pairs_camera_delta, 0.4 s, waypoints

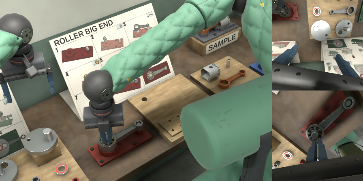R -88 146 1076, 5 76 65, 100 -8 2, 6. L -305 8 1026, 0 75 66, -94 22 -25, 110. Camera 1743, -5 -76 -65

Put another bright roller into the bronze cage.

R: position x=-1 y=+6 z=+5 grip=-6 | L: position x=-1 y=+1 z=+0 rotation rx=-0.2 ry=+0.1 rz=+0.0
